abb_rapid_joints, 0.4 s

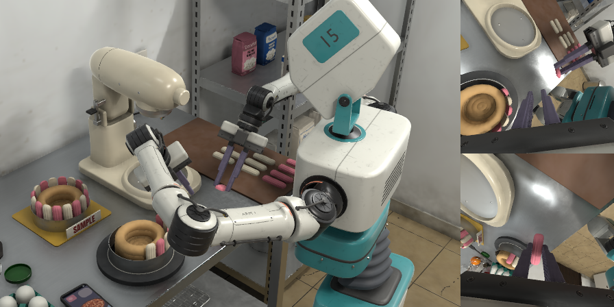R joints 88 36 -79 122 -90 64 -15, 382 32 109, 10 57 -81, -97 -13 -21, 24. L joints 119 61 -107 103 -46 80 3, 412 188 167, -11 -53 -84, -56 -67 49, 20. Torso joints 350. Camera -344 1414 1204, 38 -75 -54, -88 -47 3
T_ROB_R: MoveAbsJ [88.1,36.4,-79.0,121.5,-89.7,63.7,-15.4], vmax, fine, tool0;
T_ROB_R: g_MoveTo 24.0;
T_ROB_L: MoveAbsJ [119.0,60.8,-106.9,102.6,-46.1,79.7,3.5], vmax, fine, tool0;
T_ROB_L: g_MoveTo 19.7;
Set_torso [350.1];

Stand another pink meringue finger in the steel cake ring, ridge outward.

T_ROB_R: MoveAbsJ [84.7,31.2,-78.3,118.2,-96.9,53.5,7.8], vmax, fine, tool0;
T_ROB_R: g_MoveTo 23.4;
T_ROB_L: MoveAbsJ [117.5,59.8,-108.1,102.7,-38.3,73.0,24.5], vmax, fine, tool0;
Set_torso [351.6];
